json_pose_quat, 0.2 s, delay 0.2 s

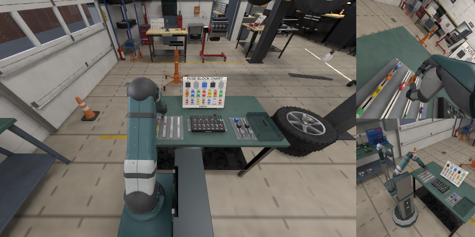R 64 -590 113, 0 0 -100, -2 -100 0, 14, tips 17 26 107, 17 66 108, 7 44 63. Base. Head -90 47. Camera -60 93 817, 0 -69 -73, -100 0 0
{"arm": {"position": [0.064, -0.590, 0.113], "rotation": [0.001, 1.000, -0.010, 0.000], "gripper": 0.014, "thumb": [0.017, 0.026, 0.107], "index": [0.017, 0.066, 0.108], "middle": [0.007, 0.044, 0.063]}, "base": [0.000, 0.000, 0.000], "head": [-1.570, 0.814]}

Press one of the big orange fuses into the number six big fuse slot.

{"arm": {"position": [0.063, -0.590, 0.113], "rotation": [0.001, 1.000, -0.011, -0.001], "gripper": 0.000, "thumb": [0.017, 0.032, 0.105], "index": [0.019, 0.059, 0.105]}, "base": [-0.034, 0.000, 0.000]}
